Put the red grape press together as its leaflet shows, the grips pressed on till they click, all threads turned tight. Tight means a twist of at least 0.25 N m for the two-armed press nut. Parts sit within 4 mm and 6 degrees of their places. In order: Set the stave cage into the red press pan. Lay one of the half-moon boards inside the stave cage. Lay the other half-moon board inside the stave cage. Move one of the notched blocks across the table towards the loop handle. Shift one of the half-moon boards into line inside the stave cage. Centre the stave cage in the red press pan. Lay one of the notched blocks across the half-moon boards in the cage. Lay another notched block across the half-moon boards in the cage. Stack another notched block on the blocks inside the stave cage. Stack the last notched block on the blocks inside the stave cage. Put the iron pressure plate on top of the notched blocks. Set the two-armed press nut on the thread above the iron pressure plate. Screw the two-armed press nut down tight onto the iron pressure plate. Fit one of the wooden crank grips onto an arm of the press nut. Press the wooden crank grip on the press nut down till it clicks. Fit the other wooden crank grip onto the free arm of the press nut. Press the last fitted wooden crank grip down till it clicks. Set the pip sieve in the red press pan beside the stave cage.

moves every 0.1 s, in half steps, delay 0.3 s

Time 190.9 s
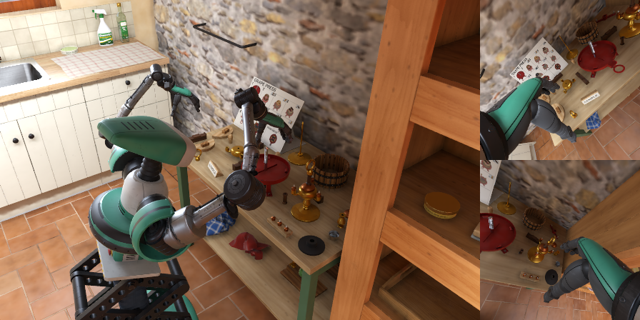C533 R526684571500600501591499541096t515488623i521606624m504606625r487607622l472604602e502673484 L437702666501600500409501459096t515512623i521394624m504394625r487393622l472396602e358716645

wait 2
R499500503503500501500
R497502510508500504500
R493504517513500506500e502504495
R489506523519500510500e501500491
R487504528524500513500e500500489
R482504534527500516500e503504490
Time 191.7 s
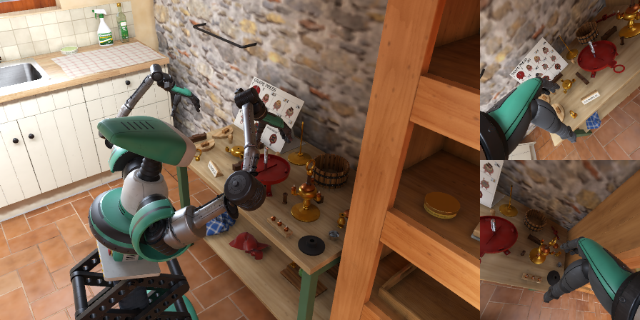C533 R525684573499600504591500541096t515488623i521606624m504606625r487607622l472604602e502674484 L437702666501600500409501460096t515512623i521394624m504394625r487393622l472396602e358716645

R478502540533502520500e505508490
R475498543536502525500e505508485
R471496544541504532500e505508483
R465488546545504537500e504508482 L499498498
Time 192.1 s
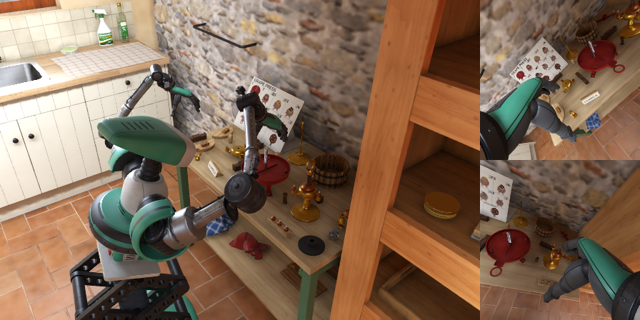C533 R521685580488597522591502541096t515488623i521606624m504606625r487607622l472604602e503674482 L437702666501600500409501460096t515512623i521394624m504394625r487393622l472396602e358716645

R463482547548506545500e505512479
R463474545550508550500e505512479
R465464538552510558500e507514476
R469454532553510566500e506514475
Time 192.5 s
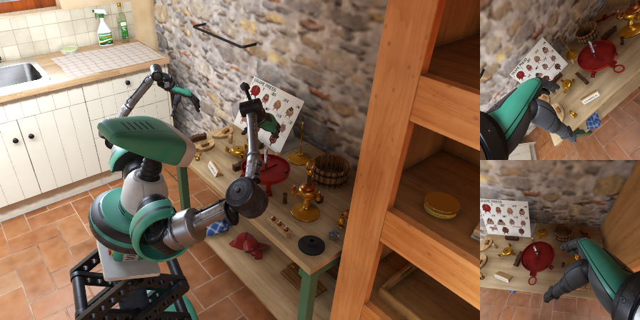C533 R514683591467580550591512540096t515488623i521606624m504606625r487607622l472604602e504676478 L437702666501600500409501460096t515512623i521394624m504394625r487393622l472396602e358716645

R474444524553512572500e506516475
R484438516553514579500e506518475
R499432504556514586500e502514470
R516428492555512591500e501514468
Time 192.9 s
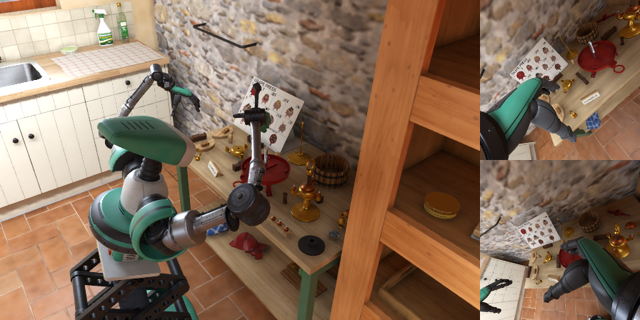C533 R506673601445535576583536543096t515488623i521606624m504606625r487607622l472604602e505679474 L437702666501600500409501460096t515512623i521394624m504394625r487393622l472396602e358715645

R533430480555512595500e503518471
R548434468556512603500e503520471
R557440459558508615500
R552446454557498626500
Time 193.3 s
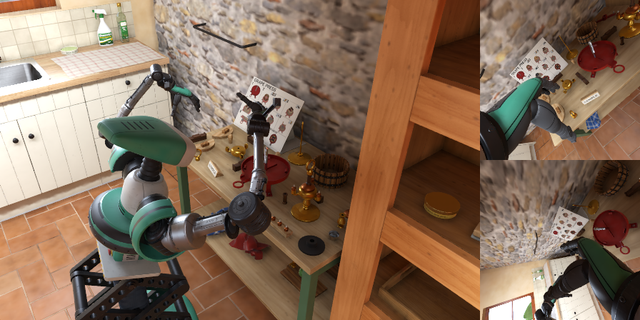C533 R507655601453466582555561557096t515488623i521606624m504606625r487607622l472604602e506682468 L437702666501600500409501460096t515512623i521394624m504394625r487393622l472396602e358716645

R535456460551486633500
R515466471545476635500
R504476482545472633500e496490501
R506486487545472633500e496486508
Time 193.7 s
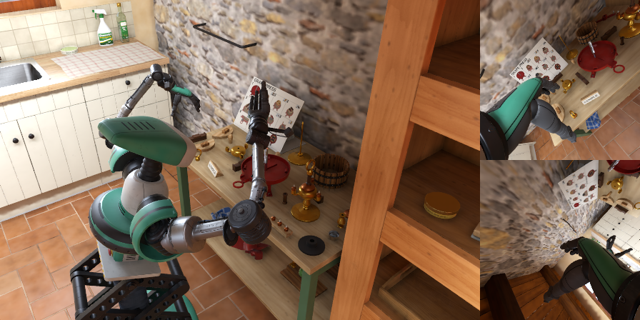C533 R521640590519418554490553584096t515488623i521606624m504606625r487607622l472604602e506685462 L437702666501600500409501460096t515512623i521394624m504394625r487393622l472396602e358716646

R513494489547476632500e498488511
R526504489547484628500e497486516
R538510487546496619500e497484520
R545512482544506612500e497484522
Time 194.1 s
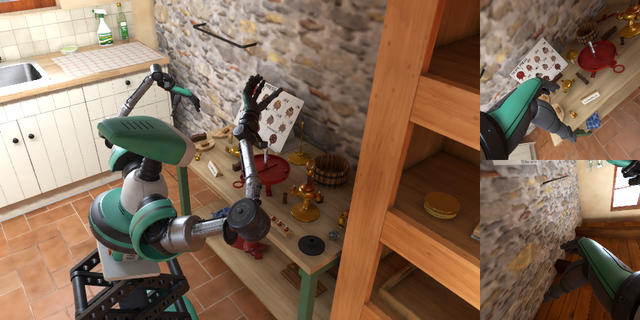C533 R526638586579454541449487585096t515488623i521606624m504606625r487607622l472604602e505682464 L436702666501600500409501460096t515512623i521394624m504394625r487393622l472396602e358715645

R540524482540514607500e499486526
R533532480535518600500e496484525
R519542481529520594500e496486525
R504546482524522587500e496486525
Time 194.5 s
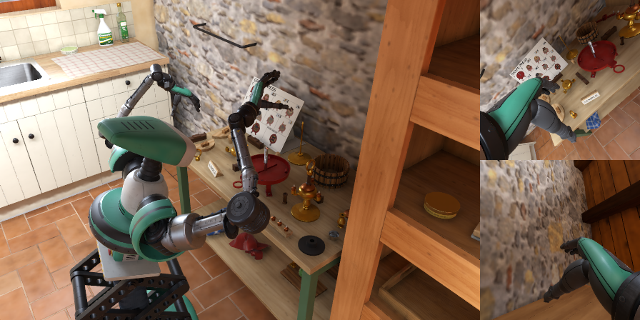C533 R535644583592519535488430570096t515488623i521606624m504606625r487607622l472604602e504679468 L437702666501600500409501460096t515512623i521394624m504394625r487393622l472396602e358715645

R492548484518522581500e496486525
R482548485511522574500e496488525
R478552485505522568500e497490527
R478554486497522563500e499496528
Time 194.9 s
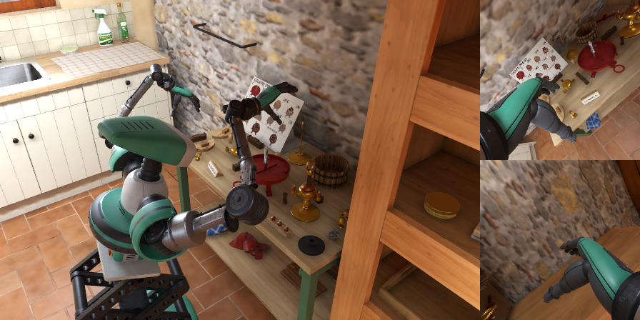C533 R536654579572563531540427555096t515488623i521606624m504606625r487607622l472604602e504677472 L437702666501600500409501460096t515512623i521394624m504394625r487393622l472396602e358716645

R480554486490518555500e499496526
R485558486483516548500e499496526
R486556486480512541500e502502525
R489550487478508535500
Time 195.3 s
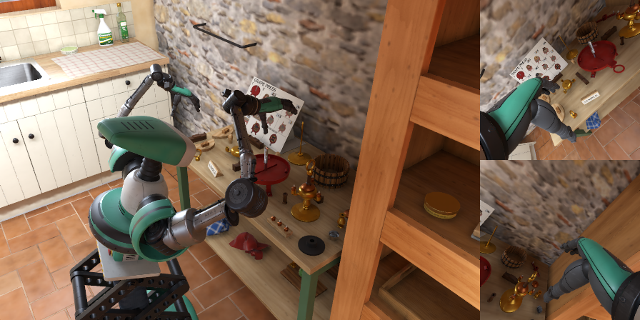C533 R530669576533592522581460544096t515488623i521606624m504606625r487607622l472604602e503675479 L437702666501600500409501460096t515512623i521394624m504394625r487393622l472396602e358716645

R492544490480506528500
R495534491485504522500
R495524493488502515500
R496512495493500509500
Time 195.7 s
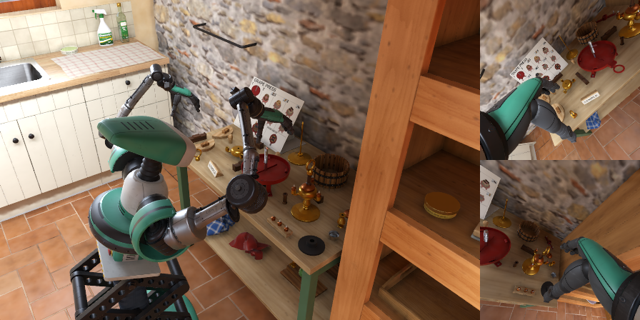C533 R527679573510599508590487541096t515488623i521606624m504606625r487607622l472604602e504676483 L437702666501600500409501460096t515512623i521394624m504394625r487393622l472396602e358716645

R497504499
hold
hold
R499494498 L498494501
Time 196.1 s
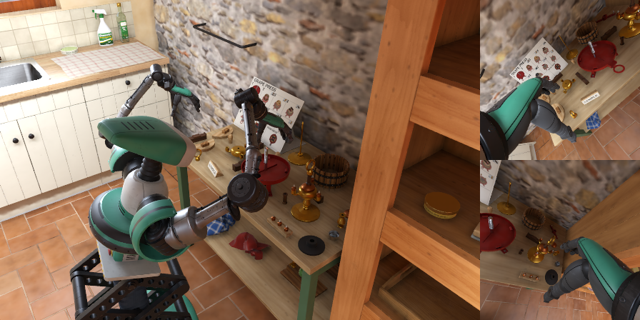C533 R526684571500600501591500541096t515488623i521606624m504606625r487607622l472604602e504677486 L437702666501600500409501460096t515512623i521394624m504394625r487393622l472396602e358716645

R497480497e503500509 L497482499e506494504
R495462498501500497500e504496518 L495466498501500497500e506480504
R493450498e500486519 L495452498e506466504
R495446498e495478521 L495446498e508458506
R497454499e493476515 L499452498e503456503
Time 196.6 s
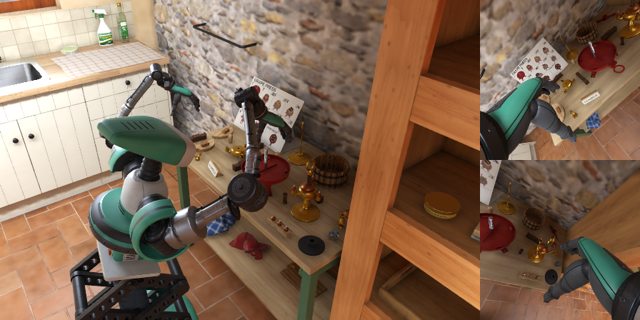C533 R526682571500600501591500541096t515488623i521606624m504606625r487607622l472604602e505677486 L436701666500600500409500460096t515512623i521394624m504394625r487393622l472396602e359715646

R502466499e493478511 L502466499e497462499
R503470501e493478509 L502470499e497466497
R501472502e494478506 L500472500e495468498
R500468500e492476507 L500468500e497462497
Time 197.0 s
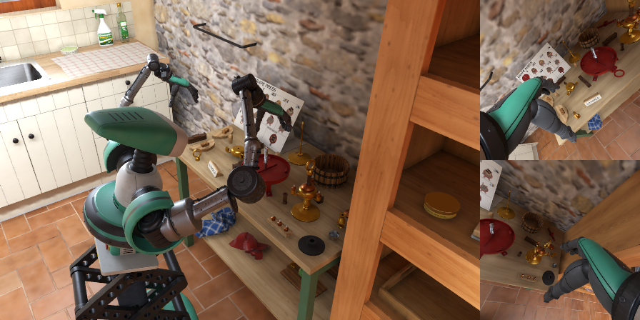C533 R524670571501600501591498541096t515488623i521606624m504606625r487607622l472604602e503672491 L435689666502600501409502460096t515512623i521394624m504394625r487393622l472396602e360705647

R500466500e492474507 L500466500e495462498
R500468500e492476507 L500466500e497464499
R502470499e492478507 L502468499e497464497
R502470499e493480511 L503468501e497464497
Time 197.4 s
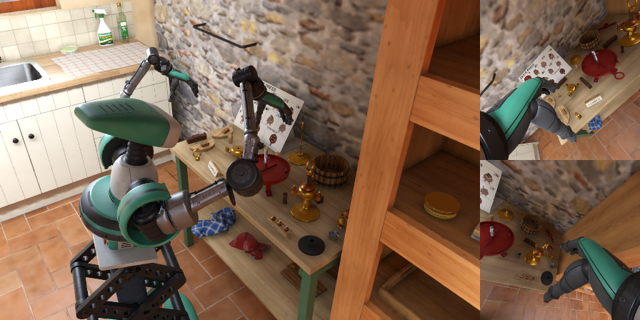C533 R525664571501600501591498541096t515488623i521606624m504606625r487607622l472604602e502668492 L436683666502600501409502459096t515512623i521394624m504394625r487393622l472396602e359699646

R503466501e490478514 L503466501e499458498
R503472501e493484517 L503470501500500500500e499464498
R503486501499500503500e495496515 L503484501499500503500e499476498
R503498501e498504511 Le502490499
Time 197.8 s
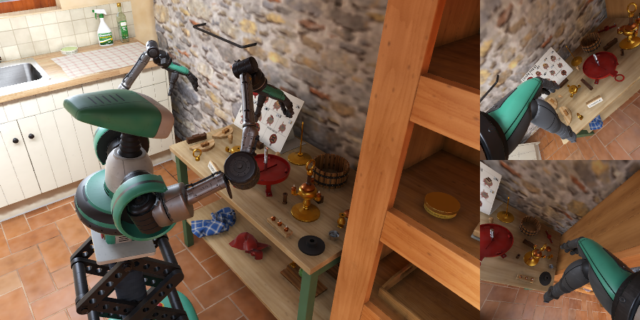C533 R525657571501600501591499541096t515488623i521606624m504606625r487607622l472604602e500663494 L436676666501600500409502459096t515512623i521394624m504394625r487393622l472396602e359691646

R503502501e499504504 L502500499
Re500504506
hold
hold
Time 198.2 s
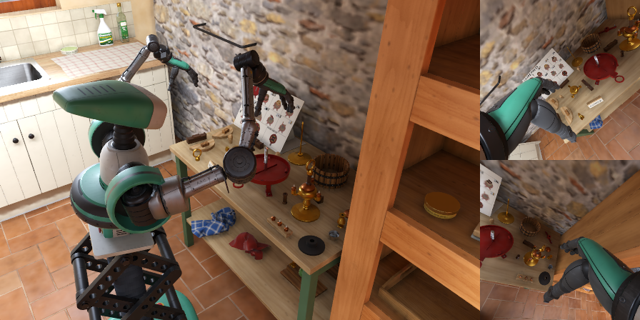C533 R526653571500600501591500541096t515488623i521606624m504606625r487607622l472604602e499661496 L436672666500600500409500459096t515512623i521394624m504394625r487393622l472396602e358685646

B501501501
B505503503
B511508506
B518512510
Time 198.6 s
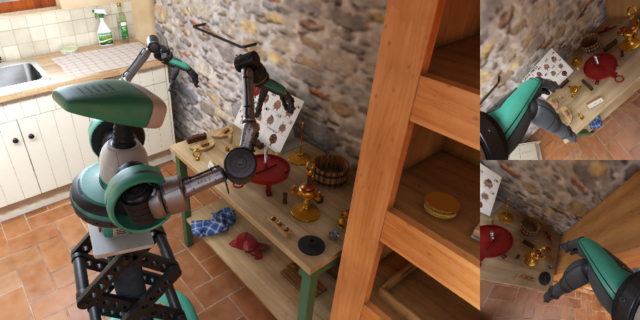C533 R526654571500600501591500541096t515488623i521606624m504606625r487607622l472604602e499662497 L437672666500600500409500459096t515512623i521394624m504394625r487393622l472396602e358686646

B524517514
B529521517
B532524520
B535526522
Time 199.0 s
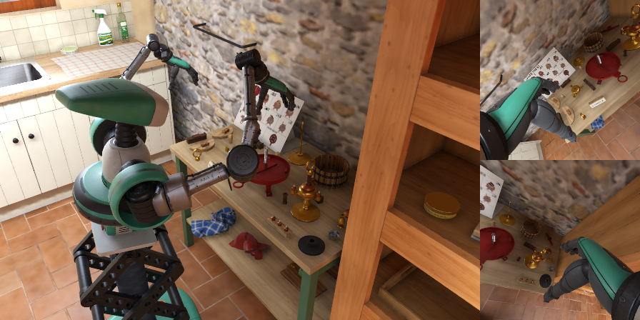C533 R527653577500600501591499542096t515488623i521606624m504606625r487607622l472604602e502662503 L436672670501600500409501458096t515512623i521394624m504394625r487393622l472396602e359686650

B538527523
B540528523
B539528523
B538528523
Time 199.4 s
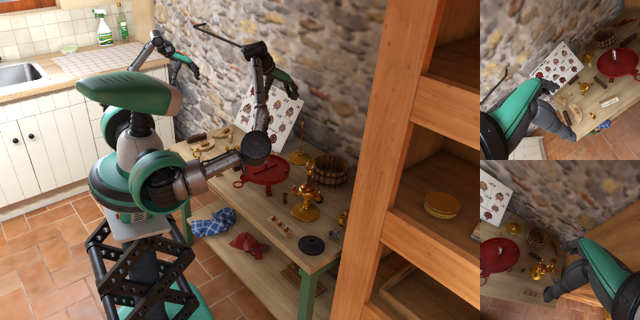C533 R532654600500600501588500548096t515488623i521606624m504606625r487607622l472604602e511662524 L436672688500600500412500453096t515512623i521394624m504394625r487393622l472396602e360686662

B536526522
B532523520
B528520517
B523517513
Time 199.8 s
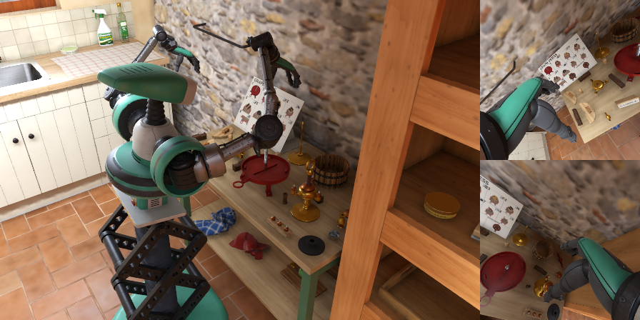C533 R538654631500600500584500554096t515488623i521606624m504606625r487607622l472604602e523662556 L435672711500600500416500446096t515512623i521394624m504394625r487393622l472396602e360686681

B517512510
B511507506
hold
hold
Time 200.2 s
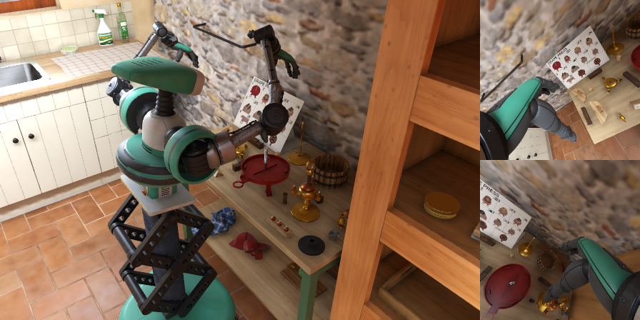C533 R539654648500600500581500558096t515488623i521606624m504606625r487607622l472604602e527662570 L433672724500600500418500442096t515512623i521394624m504394625r487393622l472396602e360686688

hold
hold
hold
hold
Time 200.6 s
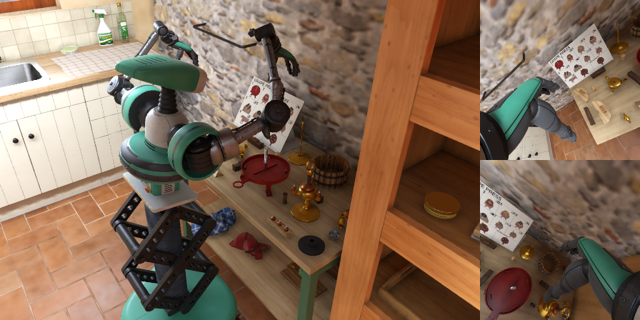C533 R539654652500600501581500559096t515488623i521606624m504606625r487607622l472604602e528662574 L432672727500600500419500441096t515512623i521394624m504394625r487393622l472396602e360686691

hold
hold
hold
R512524498t500505501i500495501m500494500r500494500l500496502e512504479
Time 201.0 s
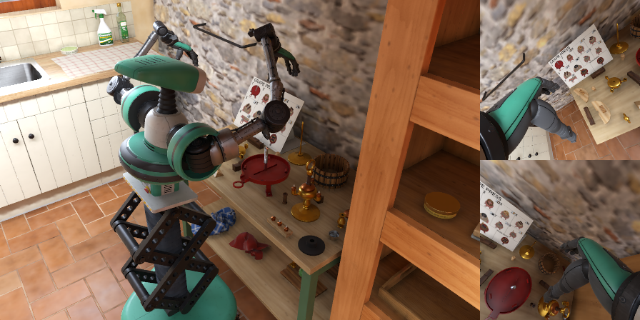C533 R539654652500600500581500559096t515488623i521606624m504606625r487607622l472604602e528662574 L432672727500600500419500441096t515512623i521394624m504394625r487393622l472396602e360686691

R525554500501502497500t500511501i500489501m500489500r500489500l500492504e522512460
R537578497504506494500t500511501i500488501m500488500r500488500l500492504e529530450
R543592495506508494500t500512500i500488500m500488500r500488500e528548454
R545600495506510492500t500512500i500489500m500488500r500488500l501494503
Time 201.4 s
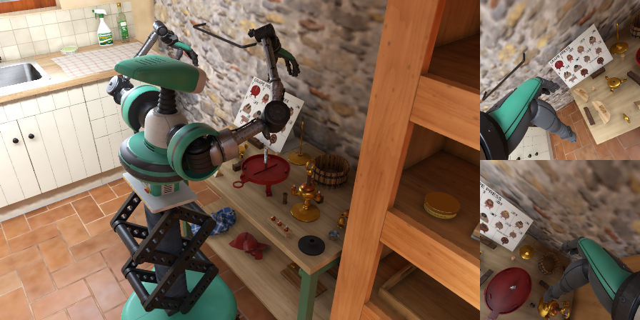C533 R540655652500600501581500559096t515489623i521604625m504605625r488605622l472603603e529662572 L432672727501600500419500441096t515512623i521394624m504394625r487393622l472396602e360686691

R544596497506510492500t500512500i500489500m500488500r500488500l501490503
R542598498505510490500t500513500i500489500m500488500r500488500l500486502
R544598497505510490500t500511500i500489500m500488500r500489500l500486501
R544598497507508489500t500503500i500498500m500499500r500495500l500493500
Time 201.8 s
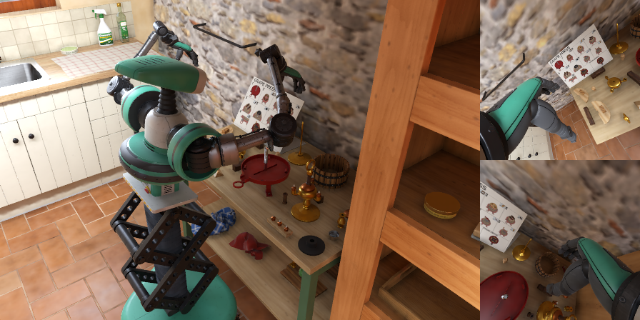C533 R549674652505600504584493554069t515505624i521588626m504589625r488589622l472595607e535671563 L432672727500600500419500441096t515512623i521394624m504394625r487393622l472396602e360686691

R544598497507508489500t501517497i500491499m500496499r500496500l500495500
R543598495505510490500t500501500i500497500m500497500
R545598497505510490500t500502500m500498500
R544598497505510490500t501514497i500491498m500494499
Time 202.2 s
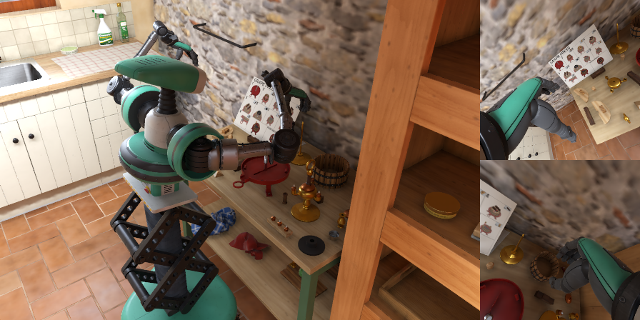C533 R559696652513599507587485548044t515517624i521576626m504576625r488576622l473579609e537683556 L432672727500600500419500441096t515512623i521394624m504394625r487393622l472396602e360686691

R544598497505510490500t500498500i500501500m500499500
R544598497505510490500
R544598497505510490500t499490502e490534495
R542598498505508490500e490532501
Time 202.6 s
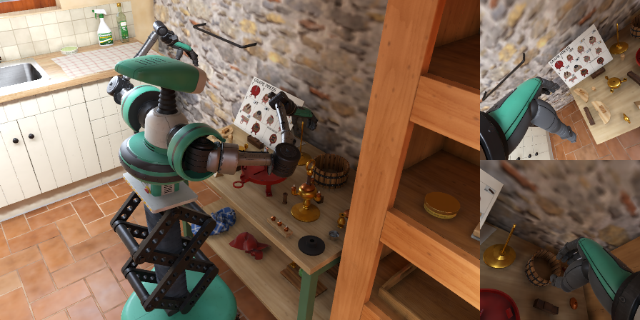C533 R569717651521597510588477541032t516525624i521571625m504574625r488574622l472576609e537694552 L432672727500600500419500441096t515512623i521394624m504394625r487393622l472396602e360686691

R537596497503508490500e487534507
R525586498502506493500e488534508
R513566500e489526506
R504538501
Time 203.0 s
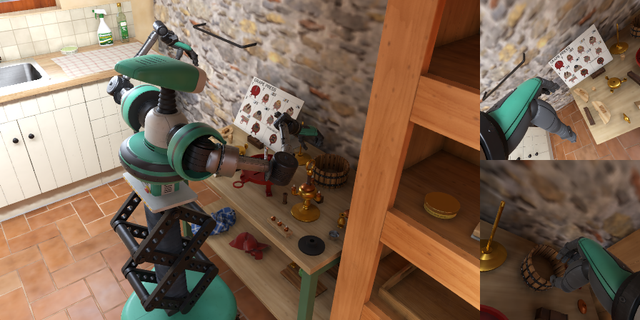C533 R580741651530595511589468533038t515520624i521573625m504573625r488574622l472576609e534704552 L432672727500600500419500441096t515512623i521394624m504394625r487393622l472396602e360686691

R502512499
hold
hold
hold
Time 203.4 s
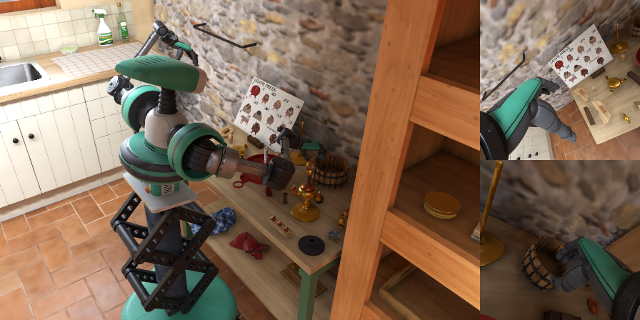C533 R583753651532594511589466531038t515520625i521573625m504573625r488574622l472576609e532708553 L432672727500600500419500441096t515512623i521394624m504394625r487393622l472396602e360686691

R503520503
R506542504502502499500
R504556505
R503554501
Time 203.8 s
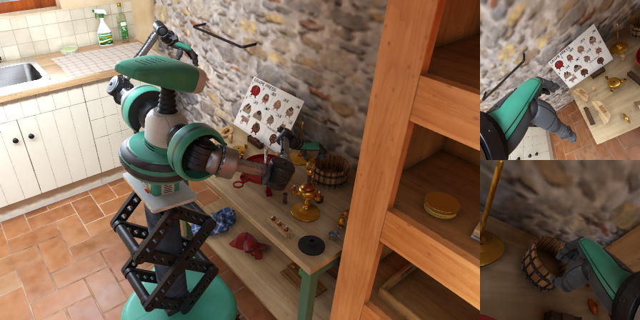C533 R583753651532594511589466531038t515520625i521573625m504573625r488574622l472576609e532708553 L432672727500600500419500441096t515512623i521394624m504394625r487393622l472396602e360686691

R500544500
R499530498
R500514500
hold
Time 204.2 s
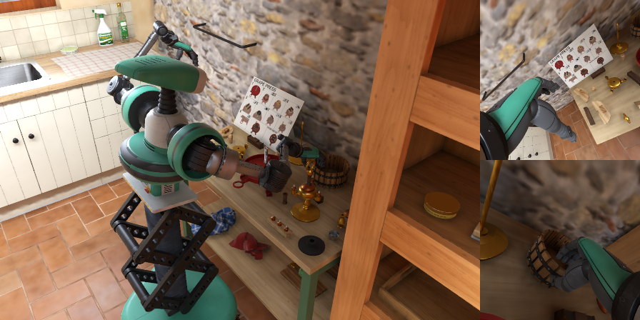C533 R584766652532594511589466530038t515520625i521573625m504573625r488574622l472576609e529713556 L432672727500600500419500441096t515512623i521394624m504394625r487393622l472396602e360686691

hold
Rt500504500i500497500m500498500r500497500l500498500
Rt500506500i500495500m500495500r500495500l500496500
Rt500506500i500495500r500495500l500496500
Rt500505500i500495500m500495500r500495500l500495500
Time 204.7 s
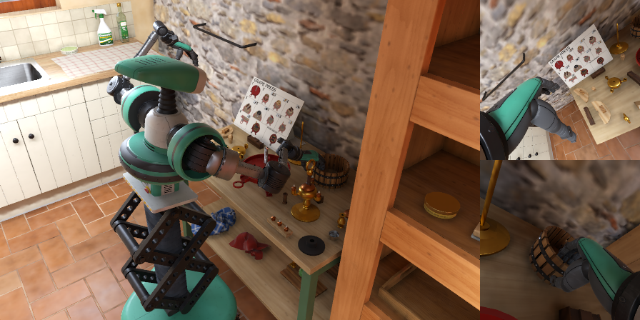C533 R584768652532594511589466530038t515520625i521573625m504573625r488574622l472576609e529714556 L432672727500600500419500441096t515512623i521394624m504394625r487393622l472396602e360686691

Rt500505500i500495500m500495500r500495500l500495500
Rt500505500i500495500m500495500r500495500l500495500
Rt500505500i500494500m500495500r500495500l500495500
Rt500504500i500494500m500495500r500495500l500494500
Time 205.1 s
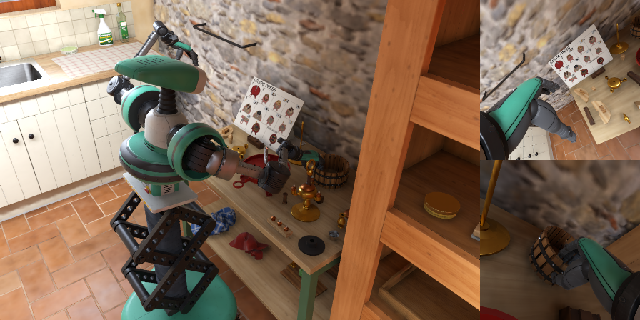C533 R584767652532594511589466530025t515527625i521567626m504567625r488567622l472570609e529714556 L432672727500600500419500441096t515512623i521394624m504394625r487393622l472396602e360686691

Rt500505500i500494500m500495500r500495500l500494500
Rt499500500i500494500m500495500r500495500l501500500
R499500498500502500500i500494500m500495500r500495500
Rt500500499i500494500m500495500r500495500l500501499
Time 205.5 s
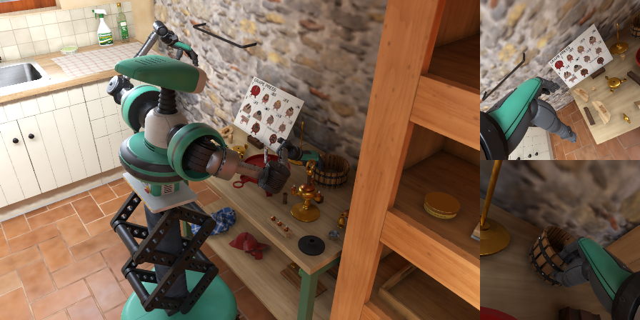C533 R584767652532594511589466530013t515532625i521560626m504561625r488561622l472565610e529714556 L432672727500600500419500441096t515512623i521394624m504394625r487393622l472396602e360686691

Ri500499499m500495500r500494500
Rt500503500i500496499m500499500r500494500
R498500501t502520494i499489496m500497498r500497499
Rt504535485i498481492m500494496r501494497l500499500
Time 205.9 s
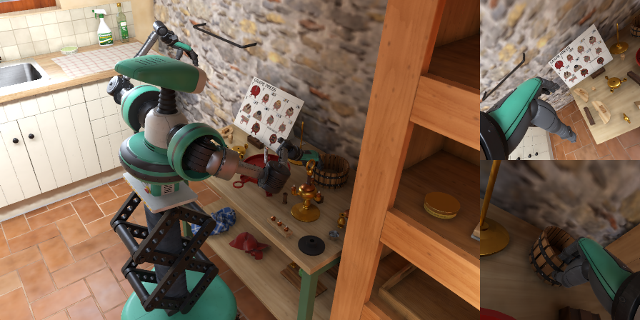C533 R584767652532594511589466529009t515531625i521555627m504554625r488556622l473565609e529714556 L432672727500600500419500441096t515512623i521394624m504394625r487393622l472396602e360686691

Rt506544476i498475487m501490494r501491496l500498500
Rt505542476m501491495r501492496
Rm501493496l500498500
Rt504540477i497474486r502492496l501498500
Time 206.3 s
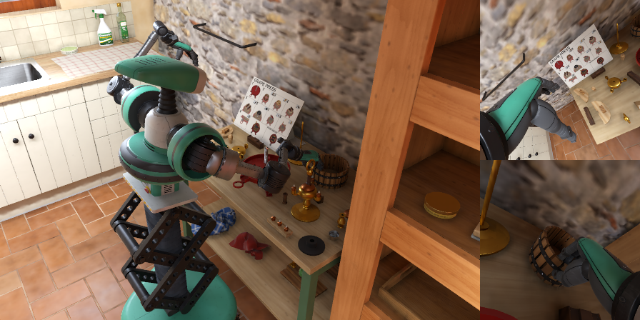C533 R584768651532594511589466529004t517533624i526553626m504552624r487554623l472565609e529714556 L432672727500600500419500441096t515512623i521394624m504394625r487393622l472396602e360686691

Rt503539478m500492496r502494497
hold
hold
R500496500
R500494500t502539478r500495497l500499500
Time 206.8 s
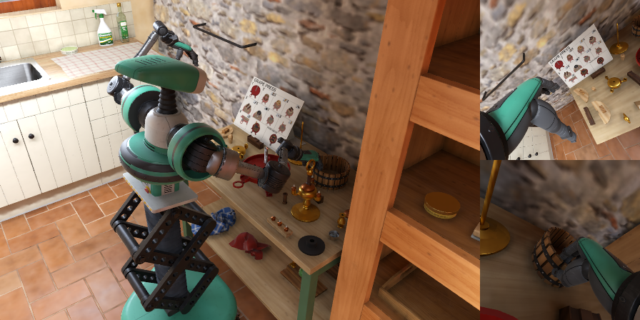C533 R584768652532594511589466529003t517536624i520555626m505552624r488553622l473562609e529714556 L432672727500600500419500441096t515512623i521394624m504394625r487393622l472396602e360686691

hold
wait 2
R500478500e508486497
R497456499499498498500
R482432502499494498500
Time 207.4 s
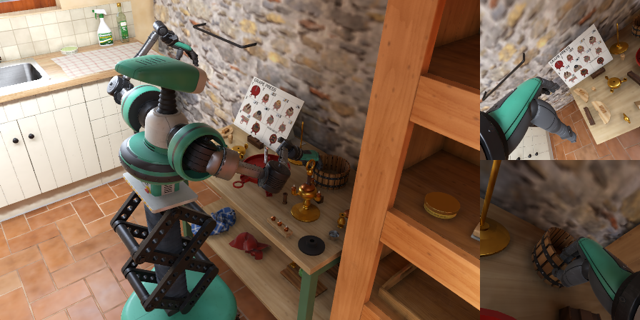C533 R584767652532594511590466529003t517536624i520555626m504552624r487553621l473561609e529714556 L432672727500600500419500441096t515512623i521394624m504394625r487393622l472396602e360686691

R459420504499486498500
R439416507501476497500
R426422507501470497500t501539479l500499500e516472462
R422428506499466498500e515470465
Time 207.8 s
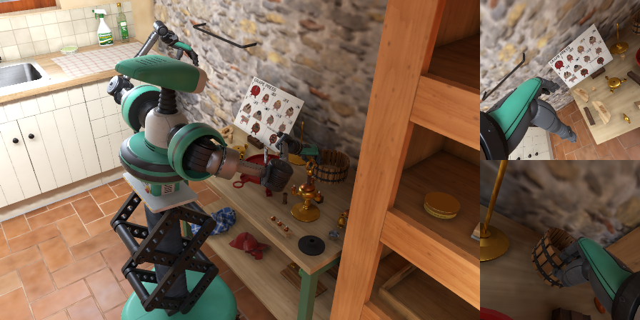C533 R581758652531594512589467532003t517536624i520555626m504552624r487553621l473561609e531710554 L433672727500600500419500441096t515512623i521394624m504394625r487393622l472396602e360686691

R422428506500464500500e514472468
R422428500500464500500e511472466
R424424495500464500500
R426422484500462500500
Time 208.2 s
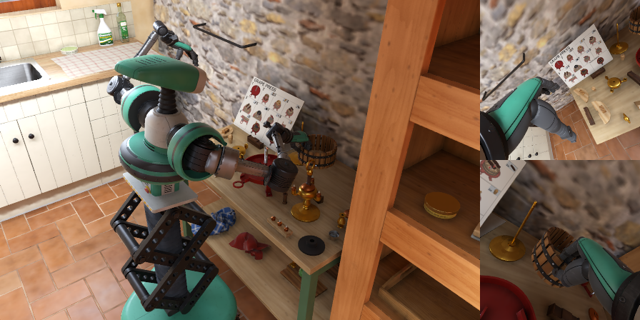C533 R566742654528594519579466551003t517536624i520555626m504552624r487553621l473561609e534705547 L432672727500600500419500441096t515512623i521394624m504394625r487393622l472396602e360686691

R429424474500462500500
R434424464499464498500t500539479i498473486l500498500
R439422458499464498500
R442424450500462500500e498458435
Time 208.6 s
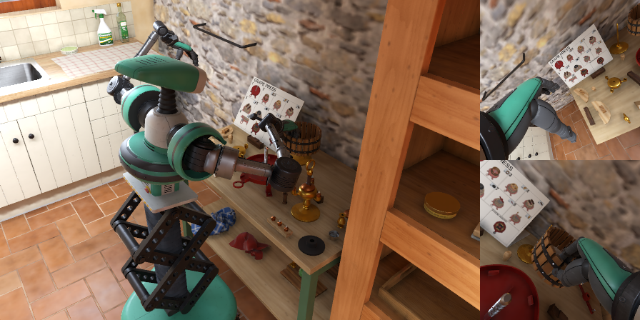C533 R548724651521594526560467573003t517536624i520555626m504552624r487553621l473561609e537697536 L432672727500600500419500441096t515512623i521394624m504394625r487393622l472396602e360686691

R443430442500462500500e492458429
R443446433502464499500e482466419
R442468431503464501500i497473486m500493496l500497499
R455518444501464502500
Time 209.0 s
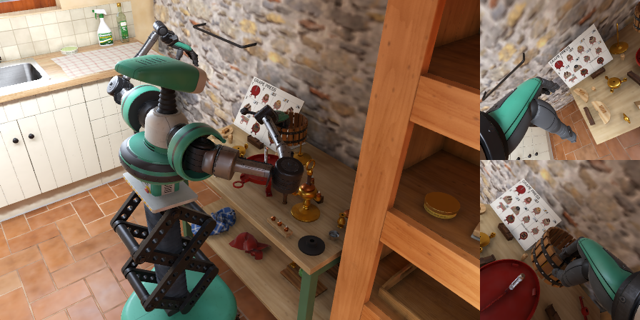C533 R536711642515594529541467585003t516535624i522555626m504552624r487553621l473560609e537691527 L432672727500600500419500441096t515512623i521394624m504394625r487393622l472396602e360686691

R470566462500462500500
R485596482500462500500
R498602494501464502500
R501602497503468501500
